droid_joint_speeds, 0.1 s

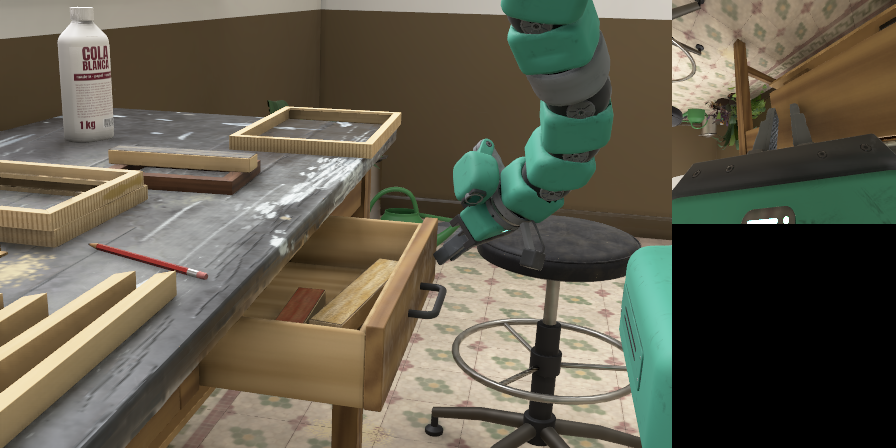R joints -20 16 -34 31 -14 -20 49, 487 394 50, 36 62 -69, -86 50 0, 18. Torso joints 223. Camera -686 281 432, 93 23 -28, 24 -97 2

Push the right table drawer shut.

[0.30, 0.15, 0.20, -0.21, -0.41, 0.02, -0.76, 0.83, 0.032]
